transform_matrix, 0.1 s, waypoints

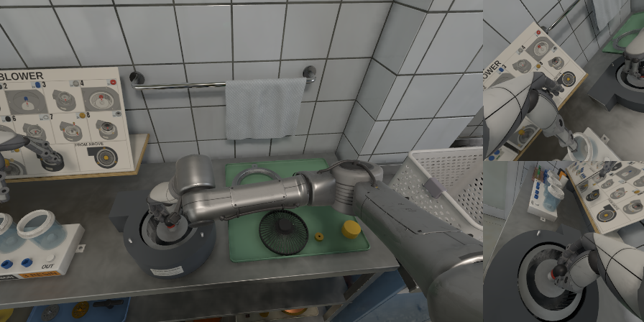R 508 163 105, -1 -1 -100, 47 88 -1, 22, tips 15 31 135, 26 70 136, 7 68 136, -11 47 60. L 533 439 278, 0 0 -100, -94 34 0, 104, tips 9 10 133, 25 -112 135, 6 -113 135, -11 -113 131. Base. Camera 138 -5 662, 72 -7 -69, -9 -100 0
right matrix: -0.881 0.473 -0.010 0.508 0.473 0.881 -0.007 0.163 0.005 -0.010 -1.000 0.105; gripper: 0.022; thumb: 0.015 0.031 0.135; index: 0.026 0.070 0.136; middle: 0.007 0.068 0.136; ring: -0.011 0.047 0.060
left matrix: -0.342 -0.940 0.005 0.533 -0.940 0.342 -0.001 0.439 -0.001 -0.005 -1.000 0.278; gripper: 0.104; thumb: 0.009 0.010 0.133; index: 0.025 -0.112 0.135; middle: 0.006 -0.113 0.135; ring: -0.011 -0.113 0.131
base: 0.000 0.000 0.000

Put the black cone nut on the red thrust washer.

right matrix: -0.576 0.818 -0.003 0.507 0.818 0.576 0.000 0.162 0.001 -0.002 -1.000 0.104; gripper: 0.007; thumb: 0.014 0.046 0.131; index: 0.024 0.062 0.133; middle: 0.007 0.060 0.133
left matrix: -0.342 -0.940 0.005 0.533 -0.940 0.342 0.000 0.439 -0.002 -0.005 -1.000 0.278
base: 0.001 -0.001 0.000
